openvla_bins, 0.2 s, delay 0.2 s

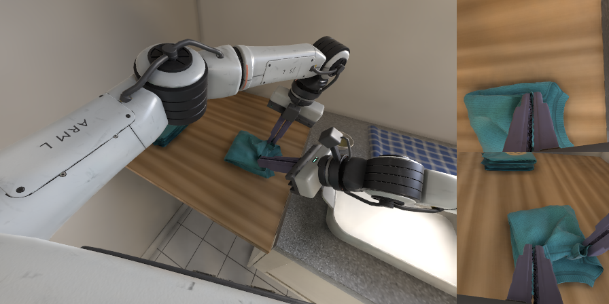R 104 29 448, -57 -5 82, 71 -53 46, 4. L 149 -40 513, -18 57 80, 85 50 -16, 4. Base. Head 12 49. Camera 403, 0 -66 -75

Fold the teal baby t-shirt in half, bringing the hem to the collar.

128 128 128 128 128 128 8 128 128 128 128 128 128 9 128 128 128 128 128
